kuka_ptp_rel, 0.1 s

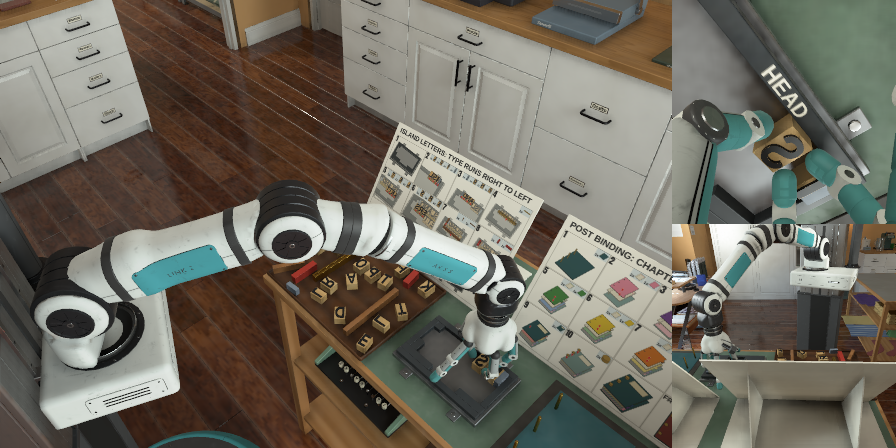R joints 12 68 57 0 55 57, 744 -141 39, 0 0 -100, 36 -93 0, 33, tips 0 -26 147, 108 -35 134, 14 19 147, -14 19 147, -109 -35 133. Torso joints 727. Base. Camera 288 -684 1057, 21 70 -68, 94 -33 -5

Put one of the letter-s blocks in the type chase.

PTP_REL {A1 -0.64, A2 -0.87, A3 1.66, A4 -2.26, A5 -1.68, A6 1.73}
GRIP(34.3)
SET_thumb({thumb_x 0.0, thumb_y 1.2, thumb_z -1.0})
SET_middle({middle_x 0.7, middle_y 0.9, middle_z -0.2})
SET_little({little_x -1.3, little_y -0.3, little_z -1.1})
